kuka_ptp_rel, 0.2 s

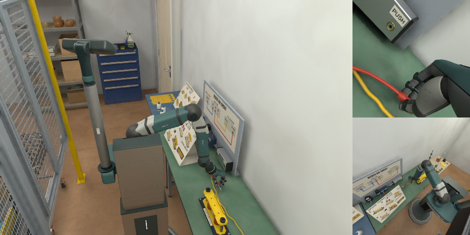R joints 100 61 112 -31 -11, -18 -502 37, -11 0 -99, -2 -100 0, 8, tips 15 32 125, 24 56 126, 6 55 125. Torso joints 800. Base. Camera -1068 7 1234, 84 -18 -52, -21 -98 0

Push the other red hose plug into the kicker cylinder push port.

PTP_REL {A1 -1.39, A2 -2.57, A3 -0.02, A4 4.91, A5 -5.21}
GRIP(0.0)
